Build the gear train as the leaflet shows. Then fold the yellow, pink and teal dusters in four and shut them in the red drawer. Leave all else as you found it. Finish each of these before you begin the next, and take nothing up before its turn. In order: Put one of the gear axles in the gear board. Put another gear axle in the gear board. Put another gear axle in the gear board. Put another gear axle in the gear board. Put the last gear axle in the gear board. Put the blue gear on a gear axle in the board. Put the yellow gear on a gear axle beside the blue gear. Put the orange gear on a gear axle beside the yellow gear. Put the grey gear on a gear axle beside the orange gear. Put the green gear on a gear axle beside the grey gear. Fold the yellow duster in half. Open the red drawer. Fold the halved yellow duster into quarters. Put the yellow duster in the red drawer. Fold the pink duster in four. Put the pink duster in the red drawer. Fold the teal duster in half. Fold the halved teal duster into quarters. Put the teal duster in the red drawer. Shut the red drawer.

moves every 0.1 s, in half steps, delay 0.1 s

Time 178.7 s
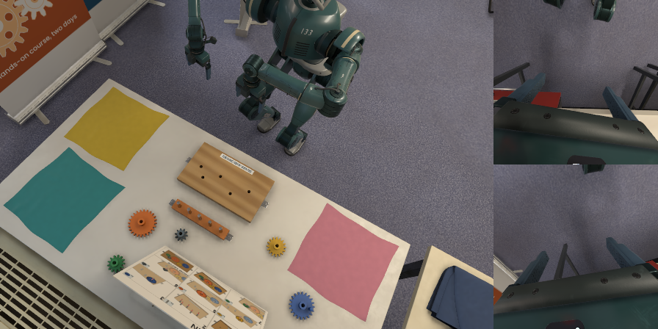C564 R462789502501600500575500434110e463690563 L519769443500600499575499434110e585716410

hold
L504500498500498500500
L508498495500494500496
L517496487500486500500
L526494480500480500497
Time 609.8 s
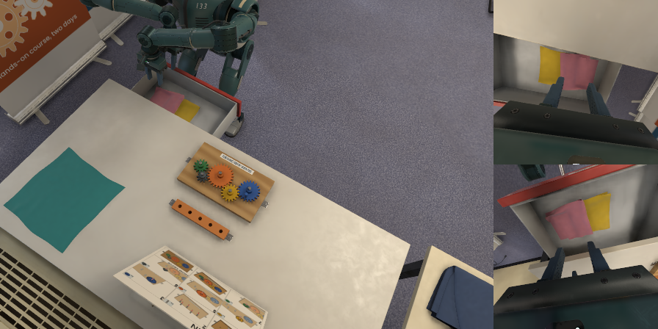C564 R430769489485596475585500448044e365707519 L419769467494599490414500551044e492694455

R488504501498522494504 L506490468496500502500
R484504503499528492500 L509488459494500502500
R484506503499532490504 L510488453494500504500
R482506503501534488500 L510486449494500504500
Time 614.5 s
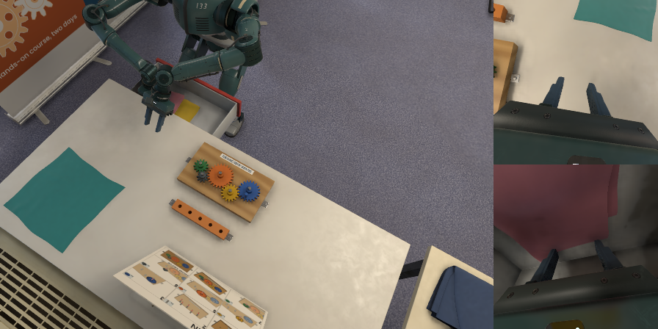C564 R400822486478597513450500413070e357737521 L425764407469583453417500556044e513701449

R502508498
R500506500
hold
R500506500
hold
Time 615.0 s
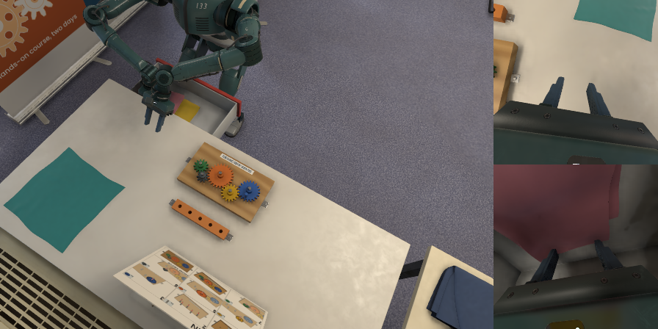C564 R400823486478597513450500413070e358738521 L425764407469583453417500556044e513701449

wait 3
R502506500
R506504498
R508504497
R506506496
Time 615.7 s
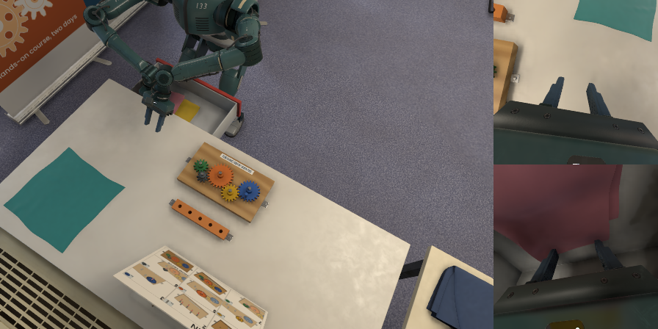C564 R401823485478597513450500413070e358738520 L425764407469583453417500556044e513701449

R506504496
R508504497
R508504495
R508504495
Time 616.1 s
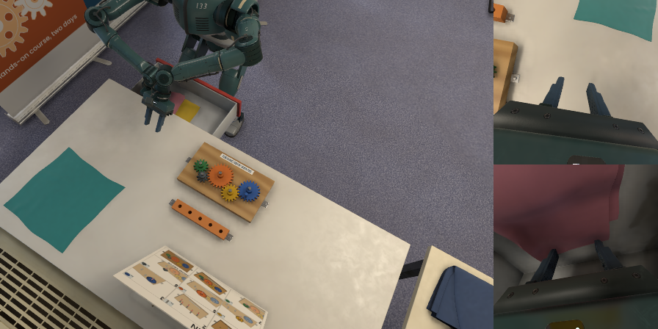C564 R403823485478597513450500413070e359739519 L425764407469583453417500556044e513701449

R508504497
R508504497
R508504497
R506504496
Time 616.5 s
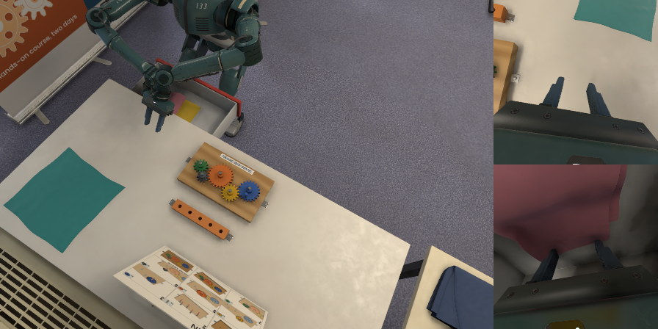C564 R404823484478597513450500413070e361739518 L425764407469583453417500556044e513701449

hold
R502504498
hold
R502504500
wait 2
R502500500
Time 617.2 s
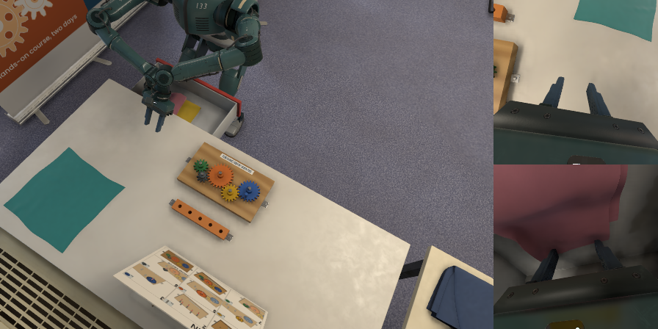C564 R405823483478597513450500413070e361739517 L425764407469583453417500556044e513701449

R502494500
R504486500
R506480500
R510482497
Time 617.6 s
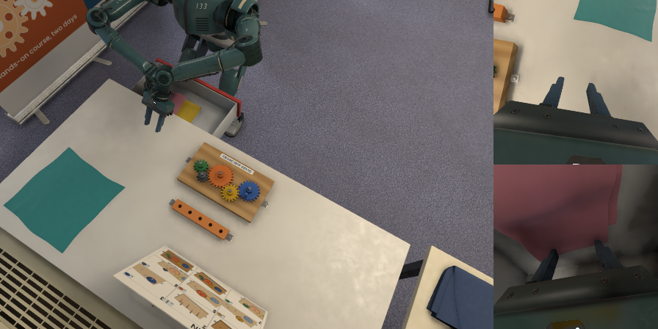C564 R405821483478597513450500413070e361738517 L425764407469583453417500556044e513701449

R513488493
R519492489
R521496488
R523500488
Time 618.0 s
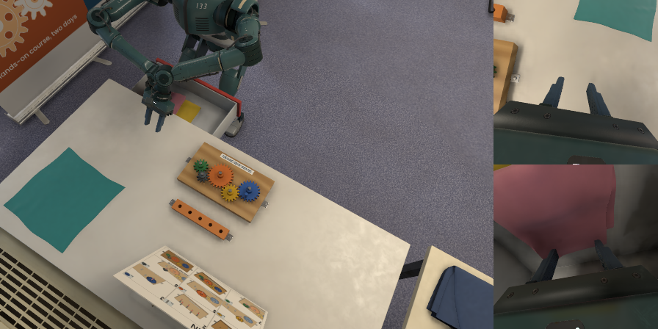C564 R409818482478597512450500413070e363737516 L425764407469583453417500556044e513701449

R519502489
R513506493
R504508496
R500512498
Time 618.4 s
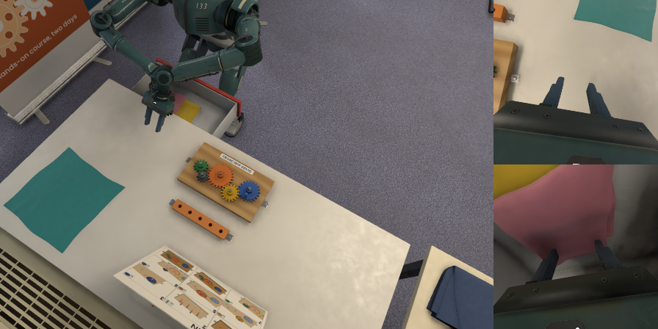C564 R412819480478597513450500413070e366738513 L425764407469583453417500556044e513701449

R500512500
R502512500
R502510500
R500508500
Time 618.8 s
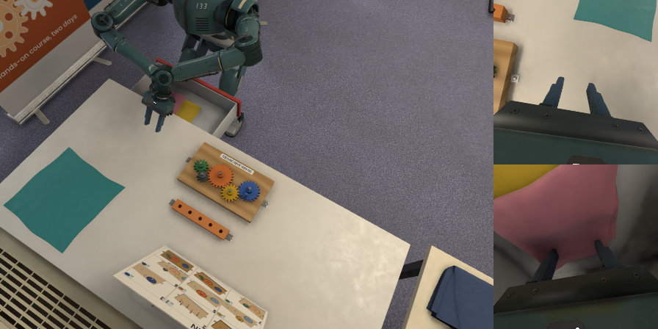C564 R412822480478597513450500413070e367739513 L425764407469583453417500556044e513701449

R500506500
R500504500
hold
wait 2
R496502502
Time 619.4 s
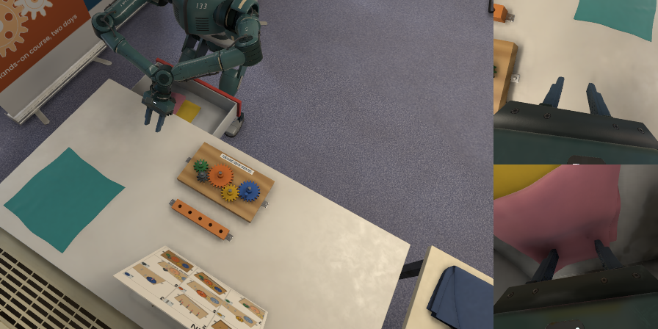C564 R412823480478597512450500413070e367740513 L425764407469583453417500556044e513701449

R494502504
R492502505
R492502505
R492502505
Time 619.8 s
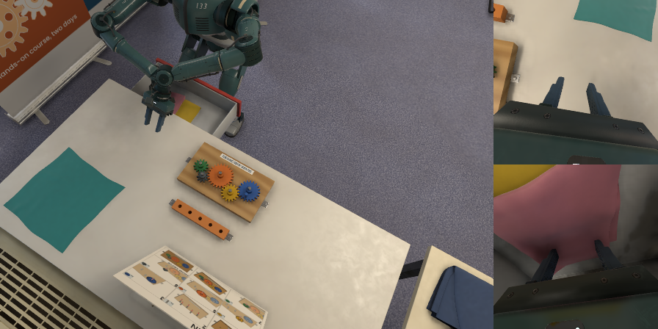C564 R411823481478597512450500413070e366740514 L425764407469583453417500556044e513701449

R492502503
R490500503
R490500505
R492502505
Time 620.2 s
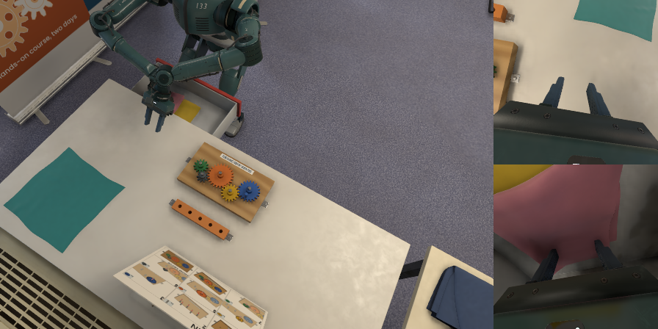C564 R409822481478597512450500413070e365740515 L425764407469583453417500556044e513701449

R494502506
R494500504
R496492502
R498482502
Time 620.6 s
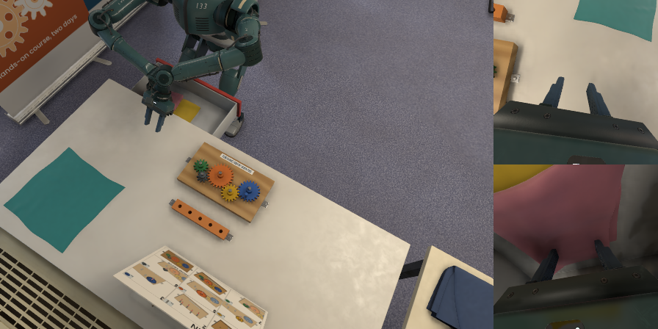C564 R408822482478597512450500413070e363739516 L425764407469583453417500556044e513701449

R500472500
R500466500500500498497
R504454500498500496500
R506442500496500494493
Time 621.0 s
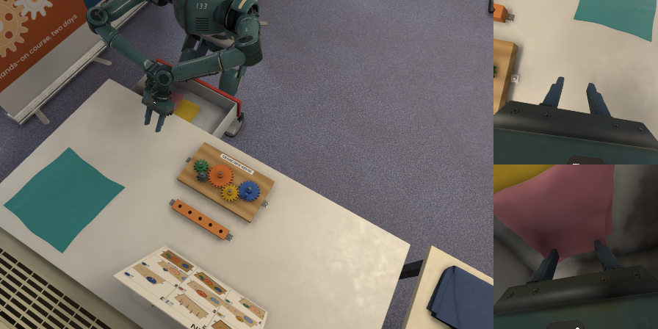C564 R408816482479597512450500413067e362737516 L425764407469583453417500556044e513701449

R508426501495500492500
R510416501493500489495e480450521
R510412503491500487500
R512412503491502487495 L500500500
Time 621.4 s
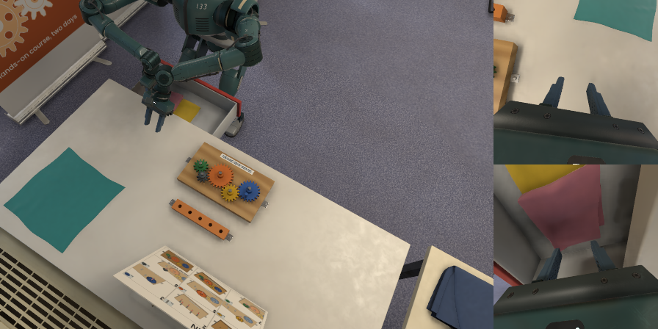C564 R410800483485599508450499413056e358728520 L425764407469583453417500556044e513702449

R512414499489510489500
R514418495487518493495
R517420491485524493500
R519424491485526493500
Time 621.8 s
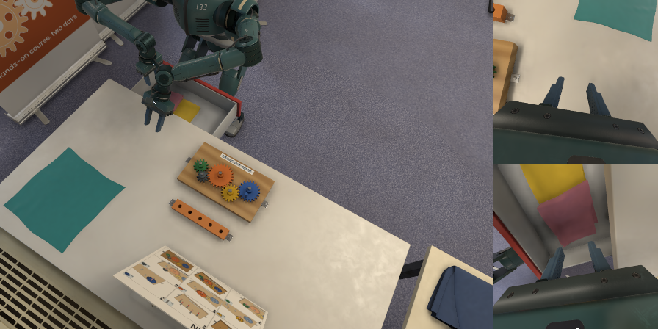C564 R412782482493600499442495418046e355720525 L425764407469583453417500556044e514702449

R515440493486522495500
R510456495490516497500
R506478496496510500500
R502494498498504500497
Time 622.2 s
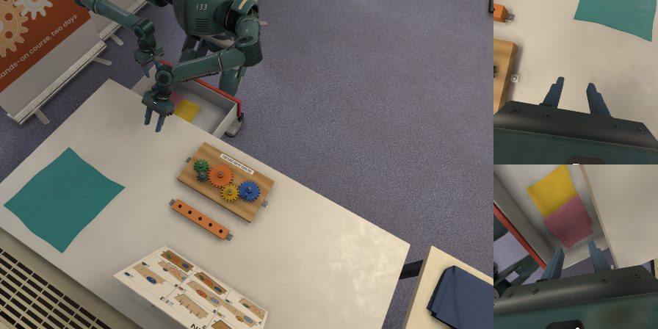C564 R415771481495600491431490428046e355714527 L425764407469583453417500556044e514702449

R500500500
hold
R500500500
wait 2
B504500497
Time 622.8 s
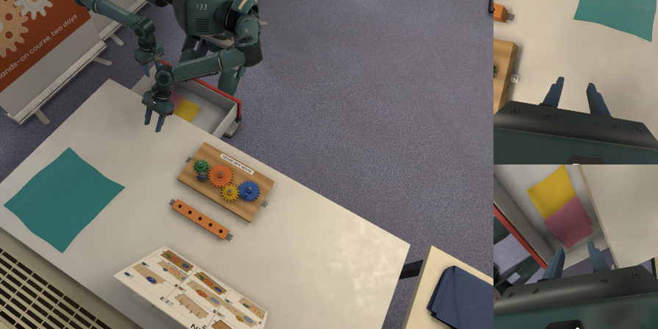C564 R415771481495599491430490429043e355713527 L425764407469583453417500556044e514702449

B516500490
B529501483
B534501481
B526501485
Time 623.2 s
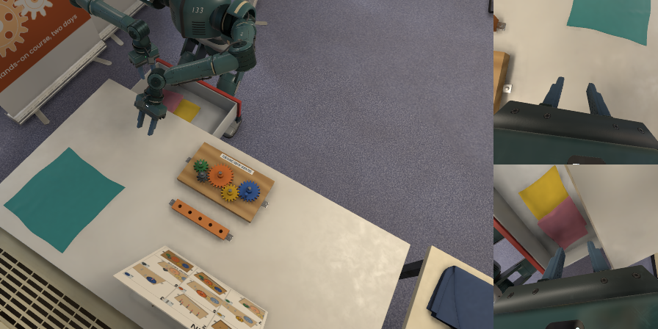C564 R409771475495599491428490431043e351713525 L416764401467583454419500558044e508702442

hold
R502498504500500500500
R502498502
hold
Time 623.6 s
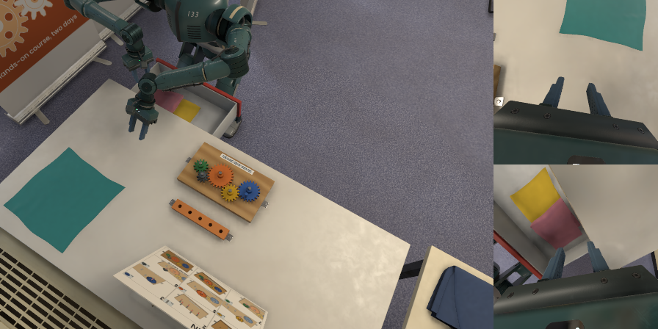C564 R406771473495599491427490433043e347713522 L412764398467583455420500560044e502702435

hold
hold
R496498496498504500500 L500500498e498492498
R489498491496508500500 L498502496500500500497
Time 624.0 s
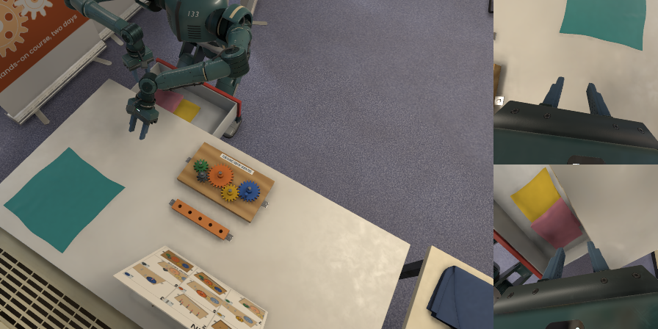C564 R406771472495599491427490433043e348713522 L412764398467583455420500560044e502702436

R479496484494514500500 L497504492498500502500
R471494480490520499496 L495508488498500502496
R464490471486528499500 L493506481496498504500
R456488467486532499500 L492506479
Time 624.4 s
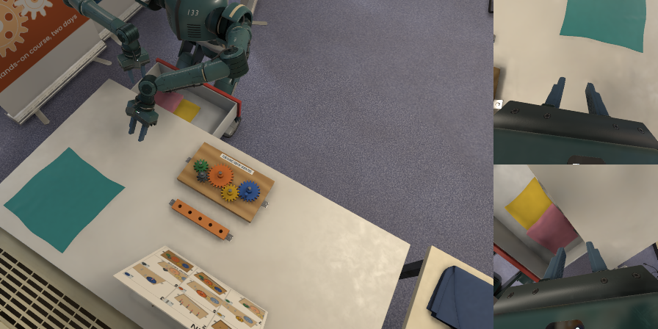C564 R401769469494599486419487443039e346712524 L411765396466582454420500560039e501702435

R454488466486532499500 L492508479496500504500
R454488466484532501496 L492508479496500504496
R454488466484534501500 L494508479496498504500
R455488464484534499500 L492508479496498504500
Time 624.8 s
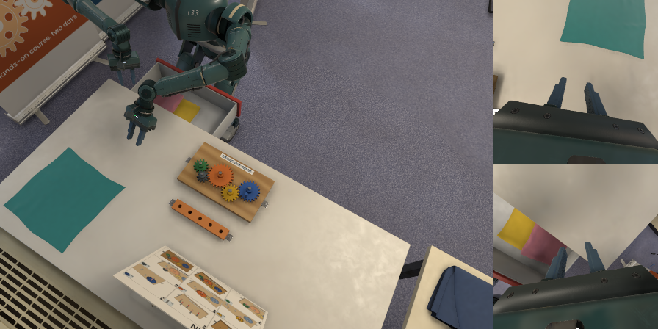C564 R391767461490597477408483465035e344712527 L409767392464580451419500559035e500704434

R455490460484532499500 L492508479496500502500
R453494454482530499496 L492508479496500502495
R450502446478528496500 L492508477496500504500
R449508436476526496497e496510502 L494508477496498504500
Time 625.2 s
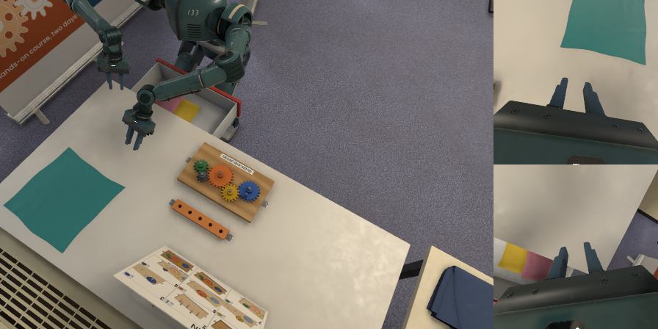C564 R382765452485594468402481490031e343713529 L407769387463577449419500559030e498706434

R449512428474526494500 L494508477496498504500
R450514422474524494500 L492508479496500504496
R448516420472524494500 L492508479496500504500
R446516420472522494496 L492506479496500504500
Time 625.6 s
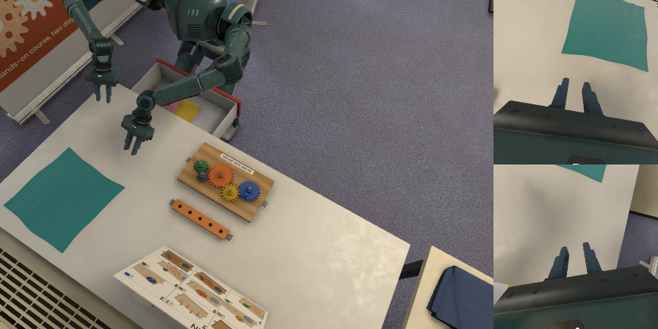C564 R371768437483588455402486511028e343716527 L406770383461575446419500558026e496708433

R446516420472522494500 L492508479496498504500
R448516420472522494500 L492510479496498504496
R452516424474520494500 L490510475496500504500
R455516430476518496500 L488512473496500504500
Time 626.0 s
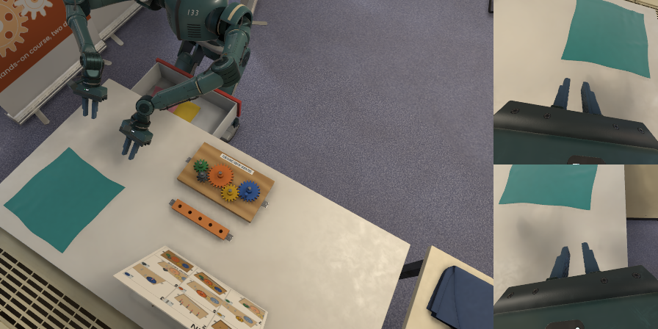C564 R360772420478579442404495529024e344723523 L404772378460572444418500558022e494711433

R459518437480514498500 L482514469496500504500
R464520441484510501500 L479516464494500504500
R470520448490506503500 L477520460494500504500e464520503
R474522452492504503500 L477522458496500504500e462528503
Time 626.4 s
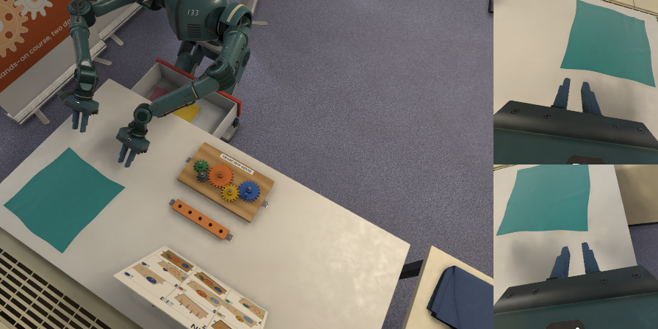C564 R352775407473571435407500538024e349729517 L400775371458569441418500558022e490715432

R474522452492502503500 L475520456496498504500e461536505
R474524454492502503500 L475522458496498504500e461540507
R477518458492502503500 L477518464494500504500e463536507
R481516466494502504500 L482514471e469532508
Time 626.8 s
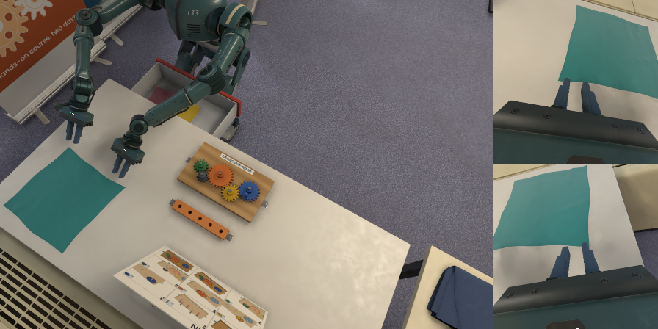C564 R346780397470567432408500540024e355734510 L395780362457566439418500557022e482722433

R486512475496502502500 L488510479496500502500e473522506
R491508483 L491506485498500502500
R497504492
hold
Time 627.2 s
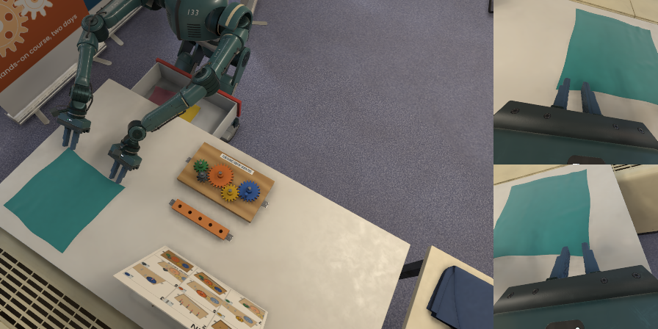C564 R343782392469565431409500541024e361737505 L393782358456565438418500558022e476727435

L500500500
hold
L500502500
R498502496 L498504498
R499504492 L496506496
R499508488 L494508494
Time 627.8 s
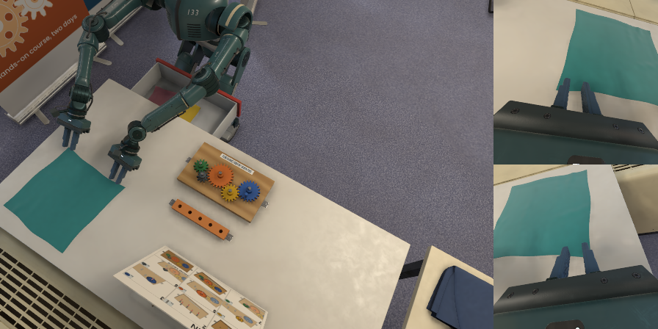C564 R343782392469565430409500541024e362737505 L393782358456565438418500558022e476728435

R499510486 L493508491
R497512484 L491510489
R499514484 L493512489
R499512488 L495510492
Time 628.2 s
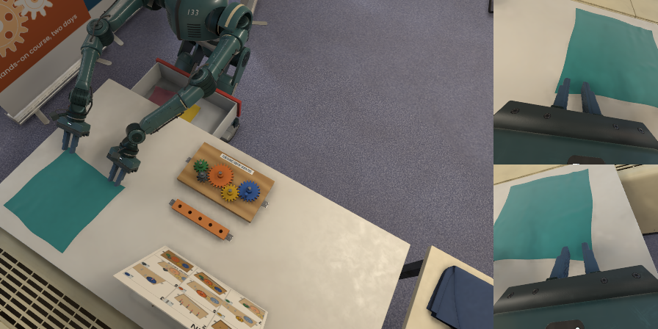C564 R343784389469565430409500541024e367739501 L391784356456565438418500558022e472731436

R499506490 L496506494
hold
hold
hold
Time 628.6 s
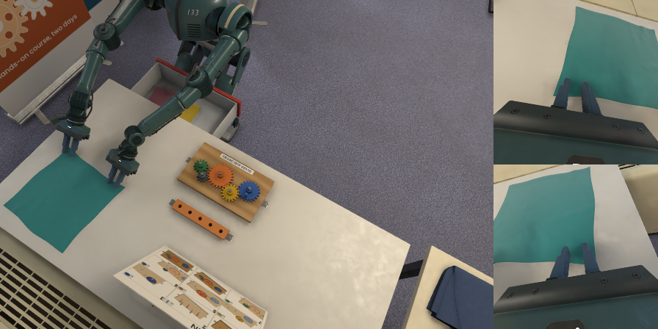C564 R343785387469565430409500541024e373740498 L390785355456565438418500558022e470734438

hold
R500502500 L500502500
R500504500
R500506500 L500506500
R500506500 L500508500
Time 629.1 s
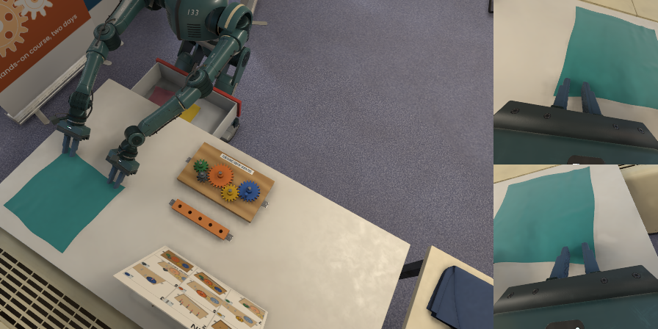C564 R342786387469565430409500541024e373740498 L390786355456565438418500558022e470734438

R502508500 L500508500
R502508500 L500508500
R500506500 L500506500
R500504500 L500504500
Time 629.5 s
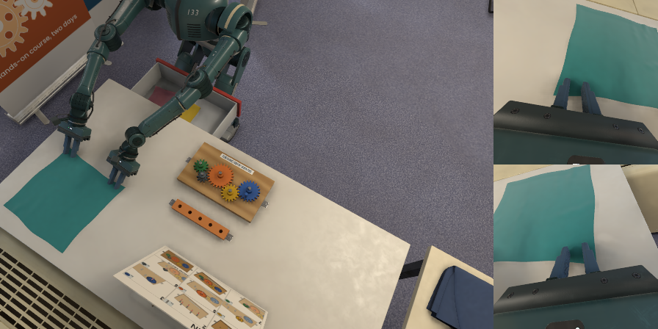C564 R343787387469565430409500541024e374741498 L391788355456565438418500558022e469735438

R500504500500500500497
hold
hold
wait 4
R500504504 L500502502
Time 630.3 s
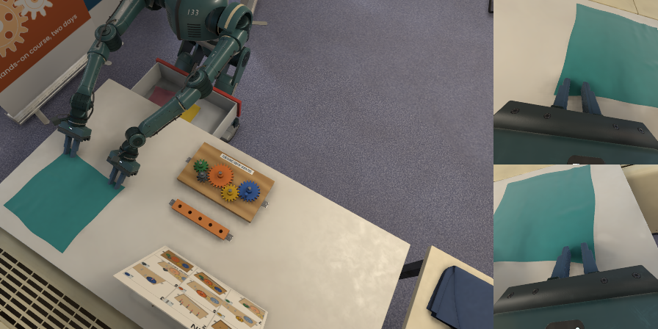C564 R343787387469564430409500541021e374741498 L391788355456565438418500558022e469735438

R504504506 L504502506
R507502513 L507502513
R509502519 L513502519
R510502523500500500500 L514502525
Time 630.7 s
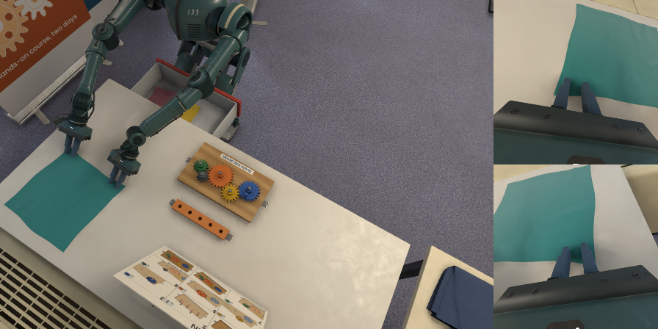C564 R344787388469564430409500541021e370741500 L391788356456564437418500558022e471733437

R514502527 L516502527500498500500
R516502527 L518502527
R514502525 L516502527
R514502525 L516502527
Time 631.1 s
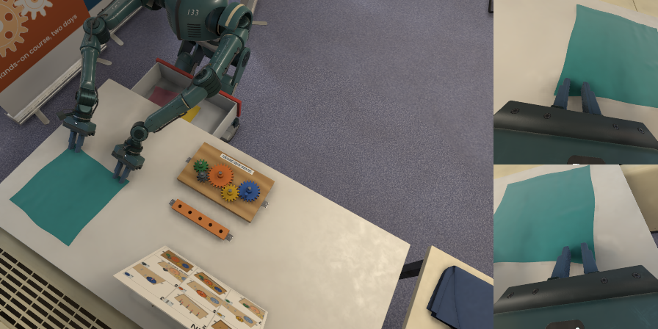C564 R346788393469564430409500541021e361739506 L394788362456564437418500557022e478727434

R514502525500498500500e475484518 L516502527
R514500525e476486520 L516502527e531496492
R514500525 L516502527
R514500525 L516502527
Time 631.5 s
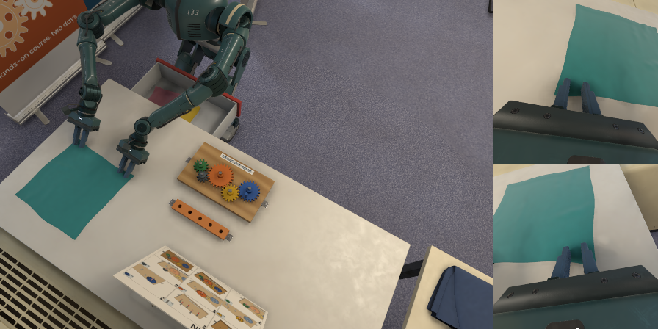C564 R349788399469564430408500540021e355737510 L398788368456564437418500557022e484724432

R514500525 L516502527502498500500
R516502525 L514502527
R514500525502498500500 L516502525
R516500525 L516502525500500498500
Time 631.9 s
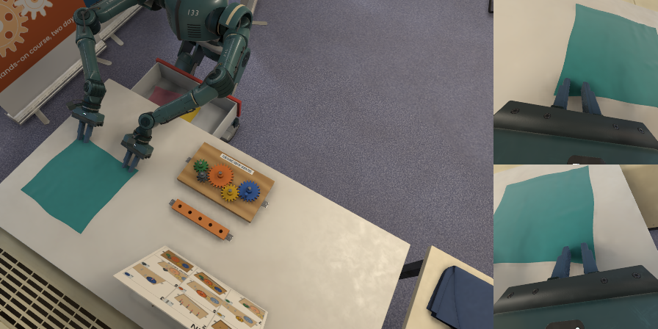C564 R352788404469564430408500540021e351736514 L401788373457564437417499556022e490723431

R514500525 L516502525
R514500523 L514502525
R512500521 L514502523
R509500515 L511502517
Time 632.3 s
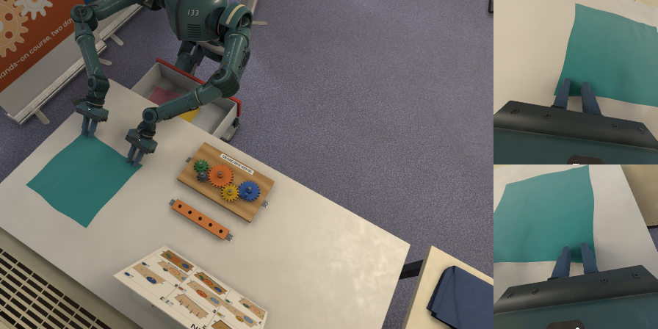C564 R356788410470565430408500539021e348736518 L404788379457564436417500556022e494722431

R505500510 L505502512
L502502506500498500500
hold
hold
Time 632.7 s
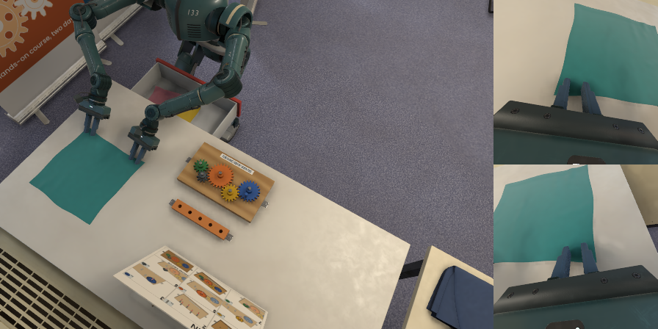C564 R357788412470565430408500539021e347736519 L406788382457564436417500556022e496722430

hold
R502502500 L502502500
R502502502 L502502502
R505502508 L505504508
R507502513 L509504515e506490500
